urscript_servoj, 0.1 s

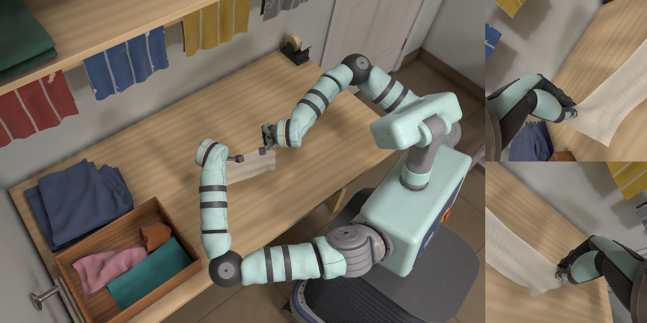R joints 123 23 -84 92 124 -125 166, 481 71 1019, 0 0 -100, 87 -50 0, 0, tips 11 31 105, 18 39 104, 4 43 106. L joints 69 66 -31 101 105 -93 43, 575 239 1017, 0 -1 -100, -87 50 0, 0, tips 12 -31 105, 18 -41 105, 3 -40 105. Torso joints 191. Base. Camera 55 711 2052, 36 -43 -83, -76 -65 2
servoj([2.1435, 0.4056, -1.4595, 1.6039, 2.1685, -2.1791, 2.8896]) # right
rq_move(255) # right
set_thumb([0.011, 0.031, 0.105]) # right
set_index([0.018, 0.039, 0.104]) # right
set_middle([0.004, 0.043, 0.106]) # right
servoj([1.2002, 1.1543, -0.5423, 1.7654, 1.8299, -1.6306, 0.7567]) # left
rq_move(255) # left
set_thumb([0.012, -0.031, 0.105]) # left
set_index([0.018, -0.041, 0.105]) # left
set_middle([0.003, -0.040, 0.105]) # left
set_torso([0.191])
set_base([0.000, 0.000, 0.0000])

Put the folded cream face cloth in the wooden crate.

servoj([2.1376, 0.4221, -1.4570, 1.6220, 2.1628, -2.1755, 2.8902]) # right
set_thumb([0.017, 0.067, 0.084]) # right
set_index([0.015, 0.018, 0.092]) # right
set_middle([0.004, 0.029, 0.098]) # right
servoj([1.2138, 1.1449, -0.5529, 1.7658, 1.8252, -1.6393, 0.7704]) # left
set_thumb([0.017, -0.067, 0.084]) # left
set_index([0.014, -0.017, 0.092]) # left
set_middle([0.005, -0.028, 0.098]) # left
set_base([0.001, 0.014, 0.0145])
